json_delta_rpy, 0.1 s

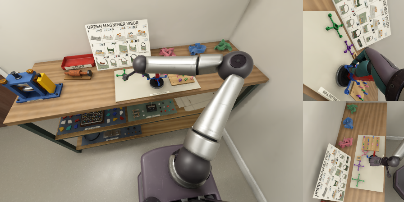R 592 92 97, 13 -39 -91, 97 25 3, 0, tips 15 35 125, 17 51 126, 6 45 63, -10 43 56, -22 42 51. Base. Camera 14 144 642, 57 -8 -82, -13 -99 0

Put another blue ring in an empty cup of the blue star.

{"arm": {"grip": 0.16, "thumb": {"thumb_x": -0.7, "thumb_y": 2.3, "thumb_z": -0.2}, "middle": {"middle_x": 0.0, "middle_y": -1.0, "middle_z": 2.0}, "ring": {"ring_x": 0.0, "ring_y": -1.0, "ring_z": 1.0}, "little": {"little_x": 0.0, "little_y": -1.0, "little_z": 1.0}}}
